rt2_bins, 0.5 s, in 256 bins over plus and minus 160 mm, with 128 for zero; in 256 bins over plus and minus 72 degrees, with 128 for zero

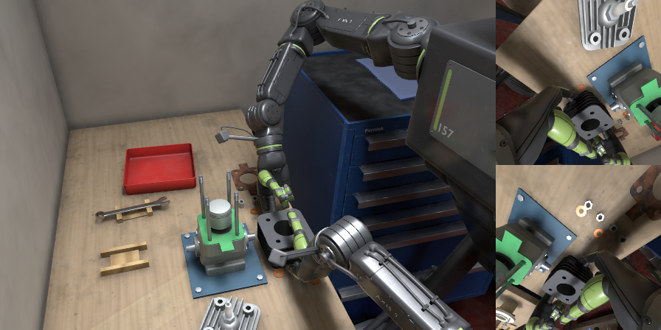R 333 -210 68, 10 96 -25, -2 -25 -97, 96, tips 15 -12 123, 24 106 124, 6 106 125, -10 40 66, -21 39 60. L 344 -121 68, -10 -96 -25, -3 -25 97, 96, tips 15 12 123, 24 -106 124, 6 -106 125, -10 -40 66, -21 -39 60. Base. Camera 666 440 706, -31 -76 -57, -93 38 0

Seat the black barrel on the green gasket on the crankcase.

0 128 127 128 130 128 128 12 127 134 129 128 126 128 128 123 128 128 128 128 128 128 128 128 128 128 126 128 128 16 128 120 129 128 129 128 128 133 128 128 128 128 128 128 128 128 128 128
